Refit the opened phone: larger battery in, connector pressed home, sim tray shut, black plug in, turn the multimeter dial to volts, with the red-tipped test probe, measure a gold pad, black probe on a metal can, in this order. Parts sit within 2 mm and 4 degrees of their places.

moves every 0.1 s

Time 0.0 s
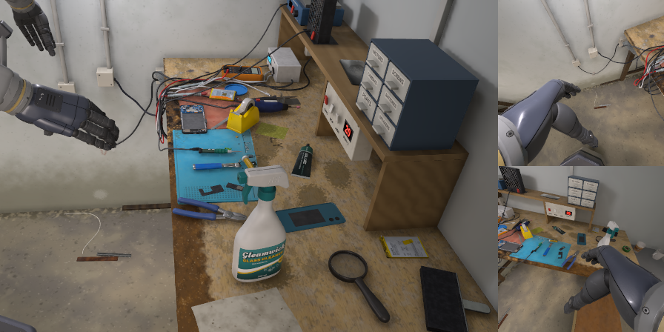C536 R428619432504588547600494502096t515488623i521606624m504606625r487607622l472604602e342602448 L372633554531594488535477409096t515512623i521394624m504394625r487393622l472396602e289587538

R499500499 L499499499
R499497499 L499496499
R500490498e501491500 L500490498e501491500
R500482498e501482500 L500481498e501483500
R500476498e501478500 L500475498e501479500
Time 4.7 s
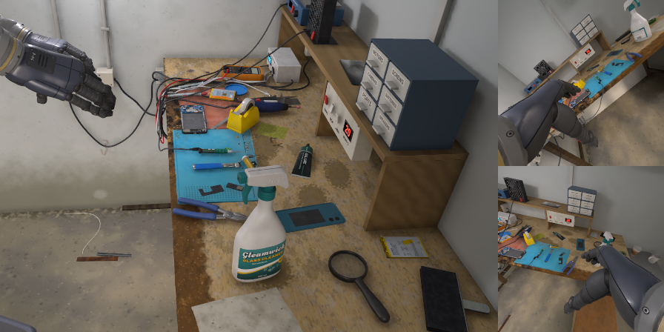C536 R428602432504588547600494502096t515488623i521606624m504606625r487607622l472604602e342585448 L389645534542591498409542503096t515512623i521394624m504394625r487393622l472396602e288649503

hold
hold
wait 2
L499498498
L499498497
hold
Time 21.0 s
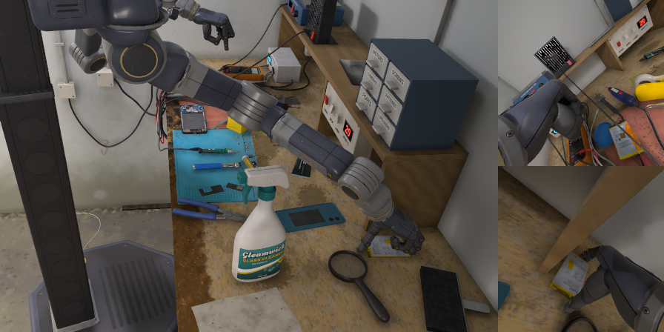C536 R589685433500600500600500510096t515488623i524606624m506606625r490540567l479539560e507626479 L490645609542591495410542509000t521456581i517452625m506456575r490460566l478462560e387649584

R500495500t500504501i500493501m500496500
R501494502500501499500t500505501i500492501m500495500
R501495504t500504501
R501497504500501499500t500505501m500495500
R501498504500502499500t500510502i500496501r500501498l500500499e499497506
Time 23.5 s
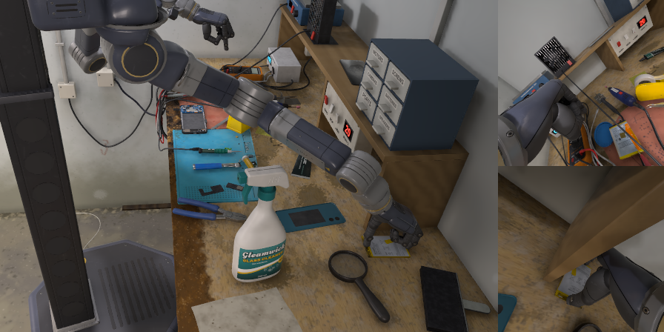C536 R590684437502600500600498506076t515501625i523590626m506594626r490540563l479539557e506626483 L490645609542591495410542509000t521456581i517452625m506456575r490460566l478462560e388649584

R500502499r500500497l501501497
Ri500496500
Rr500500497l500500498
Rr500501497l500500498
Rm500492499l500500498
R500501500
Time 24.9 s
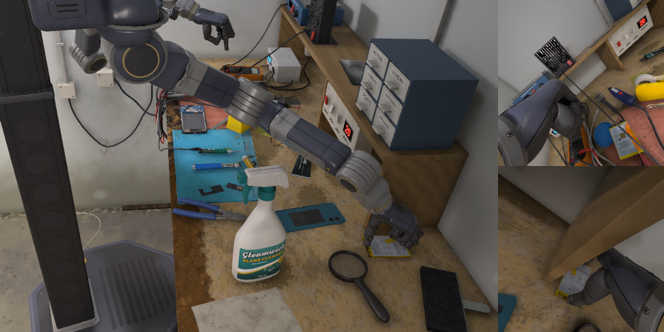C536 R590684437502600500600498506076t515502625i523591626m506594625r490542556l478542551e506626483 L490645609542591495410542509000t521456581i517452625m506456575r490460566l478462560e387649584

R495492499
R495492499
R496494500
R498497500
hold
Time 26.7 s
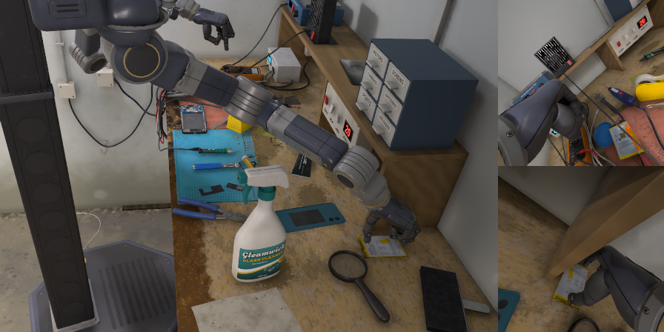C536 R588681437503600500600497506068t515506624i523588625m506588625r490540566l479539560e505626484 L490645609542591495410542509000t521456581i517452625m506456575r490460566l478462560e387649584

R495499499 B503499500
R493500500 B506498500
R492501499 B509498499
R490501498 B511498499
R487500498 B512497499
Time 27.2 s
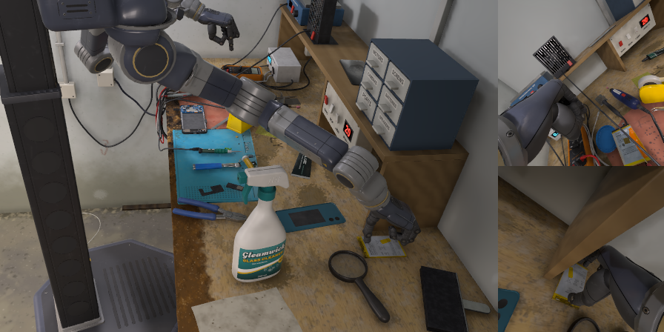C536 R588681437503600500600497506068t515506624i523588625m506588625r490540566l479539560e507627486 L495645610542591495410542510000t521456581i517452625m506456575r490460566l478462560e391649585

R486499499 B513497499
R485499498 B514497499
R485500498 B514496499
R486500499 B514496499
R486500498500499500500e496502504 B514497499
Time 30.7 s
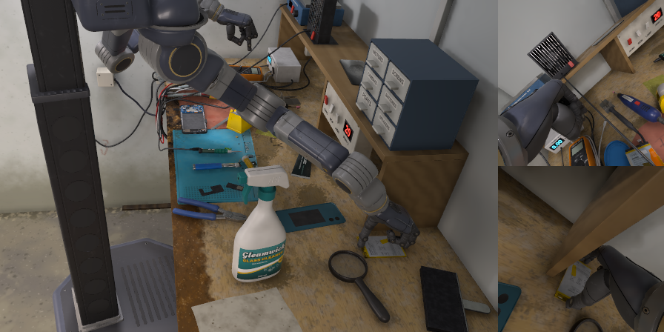C536 R587684437502600500599498510088t514495624i523598626m506598625r490540566l479539560e514633491 L509645612542591495410542510000t521456581i517452625m506456575r490460566l478462560e406649588

Rt502501500
hold
Rt501507501i500492500m500495500
Ri500491500
R499502500i500496500
Rt501506500i500497500m500495500
hold
Rt501506500m500495500
Rt501503501i501500500m500499500
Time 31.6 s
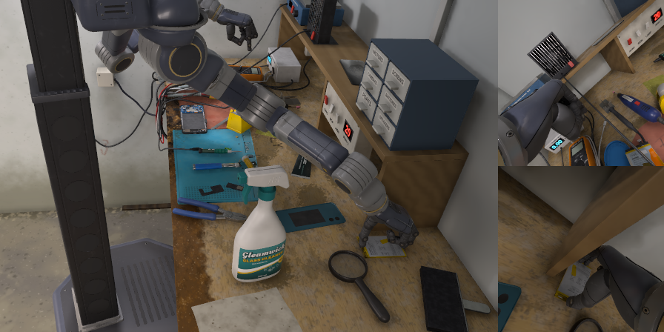C536 R588684437503600500599497510078t515499624i524590625m506592625r490540566l479539560e514633491 L509645612542591495410542510000t521456581i517452625m506456575r490460566l478462560e406649588

Rt501510501i500497500m500497500r500500499l500500499
Rt501518501i500493500m500493499r500500497l500500497
Rt501523500i499491500m500490499l501500497
Rr500500497
Rr500500497l501501497
R500503499
Rr500500497
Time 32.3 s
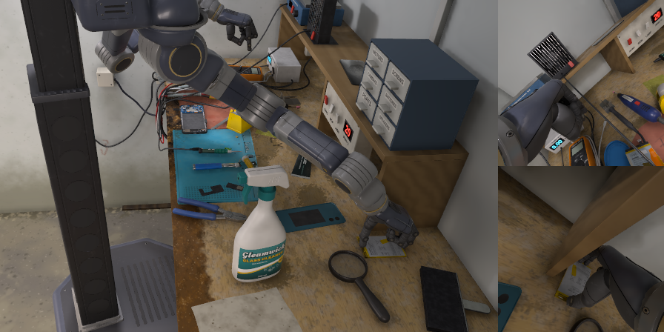C536 R587684437502600500600498510077t514499624i524590625m506593625r490540561l479540555e514633491 L509645612542591495410542510000t521456581i517452625m506456575r490460566l478462560e406649588

Rr500500497l500500498
hold
Rr500501497l500500498
hold
hold
R500502498501502500500r500501499l500501499
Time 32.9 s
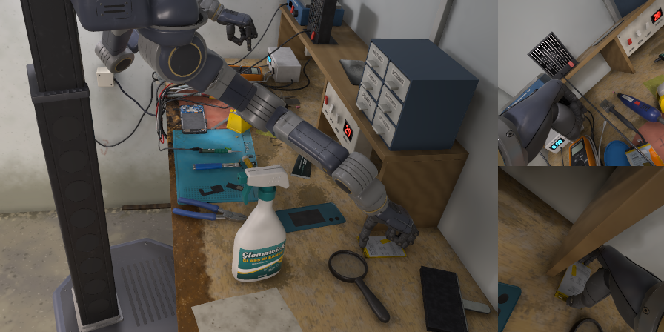C536 R587684437502600500600498509077t514500624i524590625m506593625r490541557l479540552e514633491 L509645612542591495410542510000t521456581i517452625m506456575r490460566l478462560e406649588

R500502497501504500500
R500502495500506500500
R501502494500508499500r499501499l500501499
R501501493500509499500
R501501492500510500500
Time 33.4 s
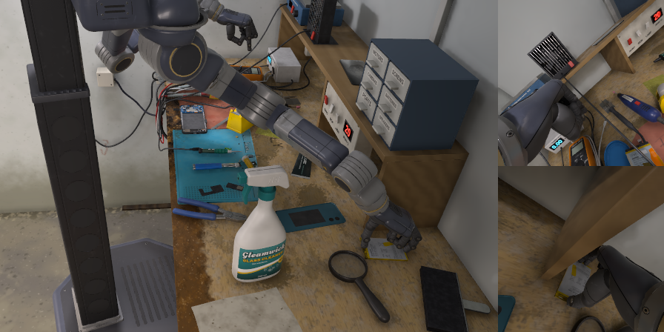C536 R588684435503600500600497498077t514500624i524590625m506593625r490542556l478541551e514632492 L509645612542591495410542510000t521456581i517452625m506456575r490460566l478462560e406649588

R501501493500510500500
R501500494500509500500
R500500494500507500500
R500500496500505499500
R500500497500503499500
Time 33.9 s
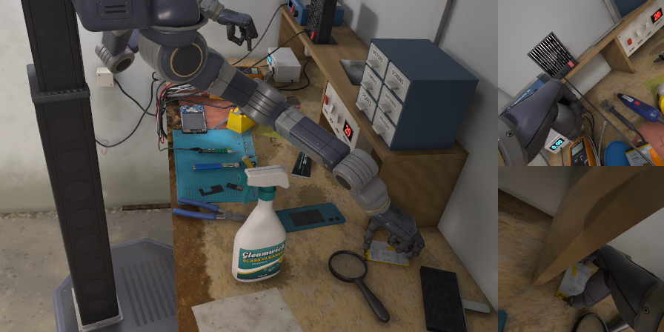C536 R589684432502600500598497483077t514500624i524590625m506593625r490542556l478542551e514631493 L509645612542591495410542510000t521456581i517452625m506456575r490460566l478462560e406649588

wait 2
Rt502522500r500501500
Rt502516501i500495501m500494500r500500502l500499501
Rt501505501i500502500m500501500r500499503l501498505
Rt501497500i500507500m500505500r500498508l501497506
Rt501495500i500508500m500505500r500499505l501499507
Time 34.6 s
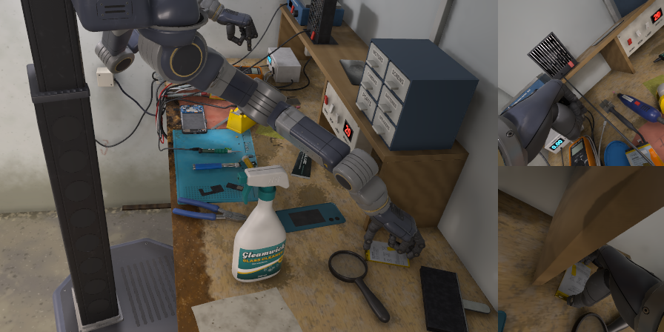C536 R589684432502600500598498482080t514500624i524594626m506596625r490541562l479539556e514631493 L509645612542591495410542510000t521456581i517452625m506456575r490460566l478462560e406649588

Rt501494500
Rt501495500r500500502
Rr500500502
Rt501497500r500500502l500500501
hold
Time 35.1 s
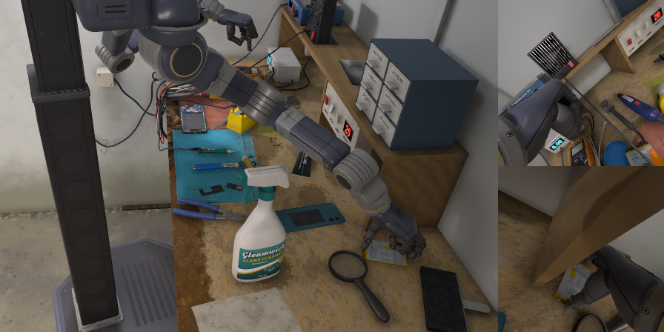C536 R589684432503600500598497482089t515494625i524598626m507598625r490541565l479539560e514631493 L509645612542591495410542510000t521456581i517452625m506456575r490460566l478462560e406649588

R499500500r500499501
R499498499500498500500t501499499
R498496499500495500500t501501500i500497500m500496500e503498498
R498492498500491499500t500510500i500489500m500488500
R498490497500488499500t500512500
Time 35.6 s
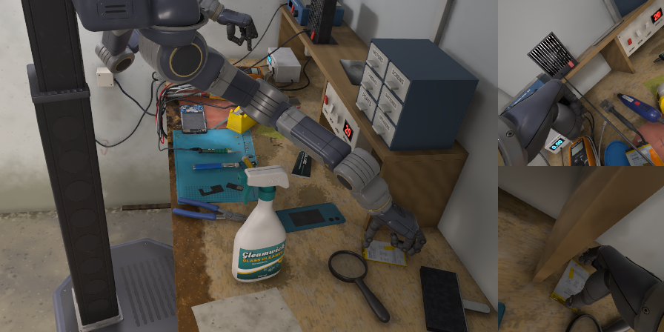C536 R589681431503600500600497492077t515499625i524591626m507591626r490540566l478539560e515630492 L509645612542591495410542510000t521456581i517452625m506456575r490460566l478462560e406649588

R497492496500485500500t499511500i500490500m500488500
R498495497500483500500t500509500i500492500m500495500
R498497498500482500500t500503500i500497500m500495500
R498497498501482500500t500503500i500497500m500498500e510499483
R498497498501482500500t500502500
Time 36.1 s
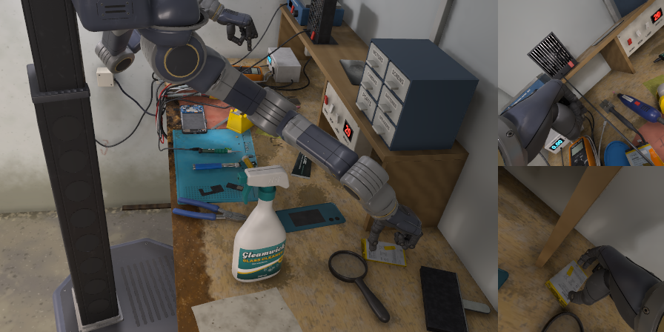C536 R588679430502600501597497525058t515509625i524583626m506582626r490540566l478539560e520632484 L509645611542591495410542510000t521456581i517452625m506456575r490460566l478462560e406649588

R498497498500482500500t500503500
R498497498500482501500t500500499i500500499m500499500
R498497498500482500500t500508499i500496499m500495499r500500499l500500499
R498497499500482500500t500501500i500499500m500500499r500500501l501500500e509495484
R498497499500482500500m500501500
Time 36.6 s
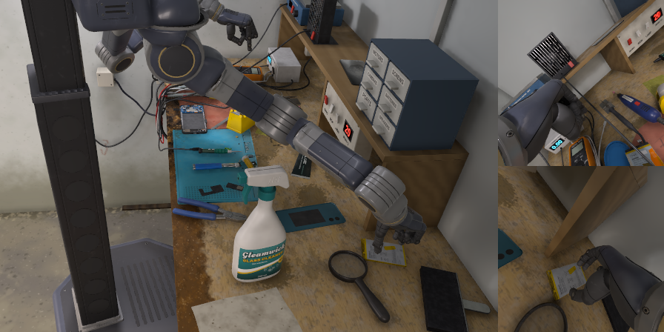C536 R587678430502600501583498556051t515514624i524580625m506580625r490540566l479539559e524631474 L509645611542591495410542510000t521456581i517452625m506456575r490460566l478462560e406649588

R499498499500482500500i500502500r500500501
R500500500500482500500
R500501501500483500500
R500501501500483500500
R500501501500482500500
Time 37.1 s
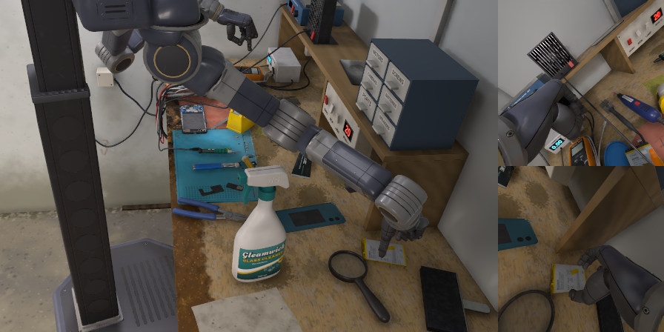C536 R588678430501600501562498579054t515512625i524581625m506581625r490540566l479539560e528629465 L509645611542591495410542510000t521456581i517452625m506456575r490460566l478462560e406649588

R500502501500482500500
R500502502500482500500
R500501502500482500500
R500501501500482500500
R500501501500483500500
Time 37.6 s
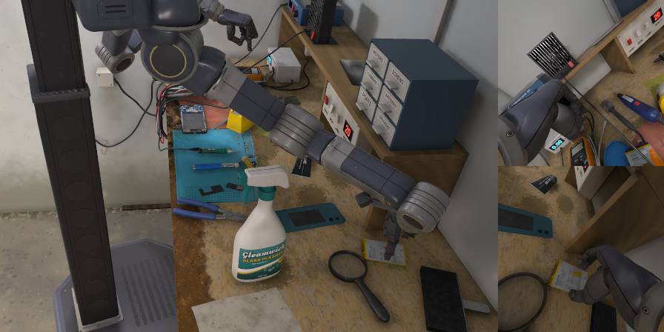C536 R588679431500600501528499596054t515512625i524581625m506581625r490540566l479539560e530627456 L509645611542591495410542510000t521456581i517452625m506456575r490460566l478462560e406649588

R500501501500486500500
R499501501500490500500
hold
R499499500500499500500
hold
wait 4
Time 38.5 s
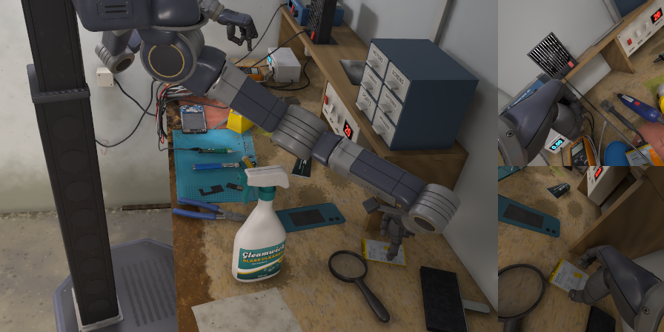C536 R588680431500600501516499599054t515512625i524581625m506581625r490540566l479539560e531625453 L509645611542591495410542510000t521456581i517452625m506456575r490460566l478462560e406649588

R498503501e501499502
R496506502
R496507503
R496507502
R497506501
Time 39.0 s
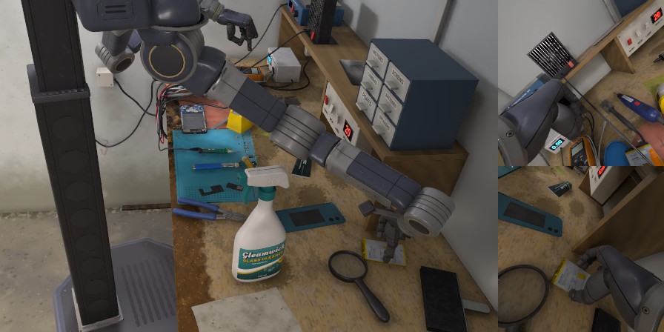C536 R587683432500600501516499599054t515512625i524581625m506581625r490540566l479539560e531626454 L509645611542591495410542510000t521456581i517452625m506456575r490460566l478462560e406649588

R498505501
R499503500
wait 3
R499502500
hold
R499502500
Rt500505500i500496500
Ri500495500
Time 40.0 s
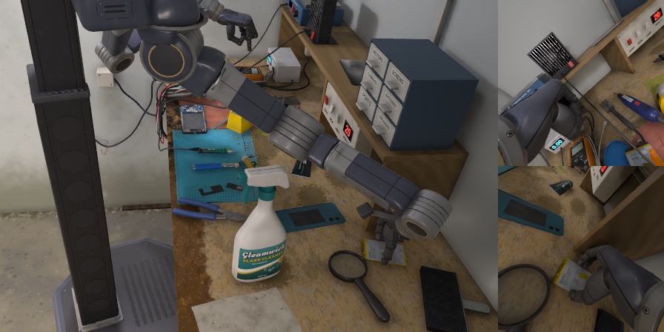C536 R587684432500600501516499599054t515512625i524581625m506581625r490540566l479539560e530627454 L509645611542591495410542510000t521456581i517452625m506456575r490460566l478462560e406649588

R499503500i500495500
Rt500505500i500495500
Ri500495500
R499502500
Rt500500499i500495500
Ri500495500
Rt500507500i499497500m500497500r500500499l500500499
Rt501515499i499494499m500493499r500500497l500500497
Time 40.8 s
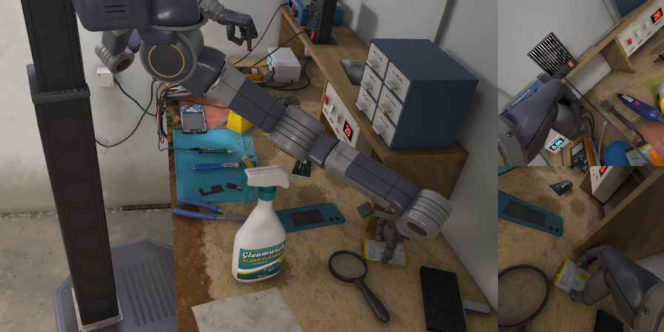C536 R587684433500600501516499599051t515512624i524576625m506581625r490540566l479539560e530626454 L509645612542591495410542510000t521456581i517452625m506456575r490460566l478462560e406649588

Rt501521497i499492498m500491498
Rr500500497
Rr500500497l501500497
hold
Rr500500497
Rr500500497l500500498
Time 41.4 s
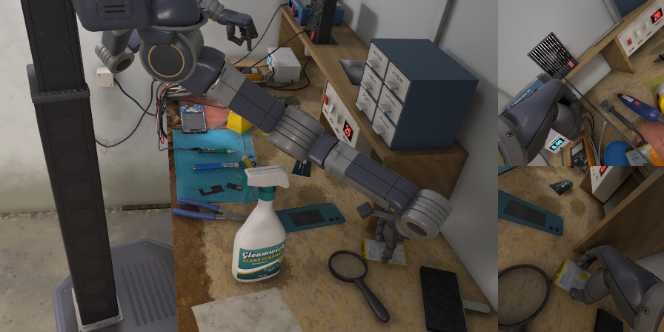C536 R587684432500600501516499599048t515515624i524577625m507579625r490540561l479539555e530627454 L509645612542591495410542510000t521456581i517452625m506456575r490460566l478462560e406649588

hold
Rr500501497l500501498
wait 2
R499501500r500501499l500501499
hold
R499500500
R499499499r499501499l500501499
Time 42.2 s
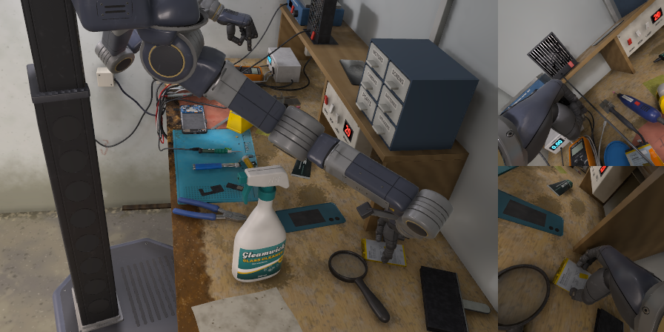C536 R587684432500600501516499599048t515515624i524577625m507579625r490541557l478541552e530627454 L509645611542591495410542510000t521456581i517452625m506456575r490460566l478462560e406649588

R499497499
R499495499500501500500
R499491498500502500500r500502499
R498489498500504500500
R497489498500504500500
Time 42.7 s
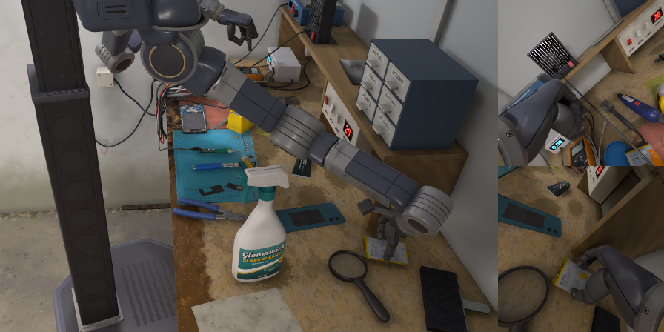C536 R587681431500600501519499598047t514516624i524577625m507579625r490543556l478542551e531626455 L509645611542591495410542510000t521456581i517452625m506456575r490460566l478462560e406649588

R497492499500504500500
hold
R499498500
hold
hold
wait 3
